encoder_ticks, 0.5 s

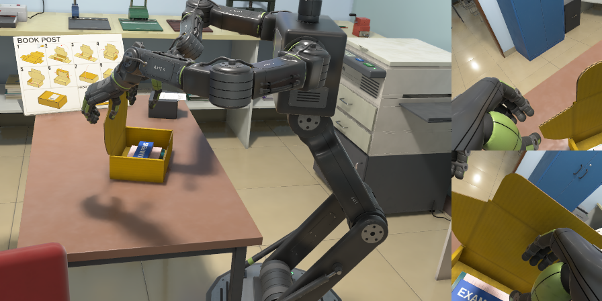R joints 95 20 -101 112 44 -82 103, 495 5 207, 16 7 -98, 99 -4 16, 46, tips 15 17 125, 21 78 126, 4 78 125, -12 77 121, -27 79 109. L joints 94 53 -96 98 74 -48 58, 574 187 230, 0 -35 -94, -100 2 -1, 25, tips 15 -27 124, 21 -66 126, 4 -67 126, -12 -67 122, -27 -70 109. Torso joints 434. Base. Camera 291 1575 762, -4 -91 -40, -100 1 8
3132,2276,898,3322,2550,1117,3217,46,15,17,125,21,78,126,4,78,125,-12,77,121,-27,79,109,3115,2655,958,3167,2894,1504,2706,25,15,-27,124,21,-66,126,4,-67,126,-12,-67,122,-27,-70,109,434,0,0,2048

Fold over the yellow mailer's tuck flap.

3240,2300,973,3316,2626,1089,3143,37,15,22,124,21,73,125,4,74,125,-12,72,121,-27,74,109,3114,2655,958,3167,2893,1505,2707,25,15,-27,124,21,-66,126,4,-67,126,-12,-68,122,-27,-70,109,434,0,0,2048
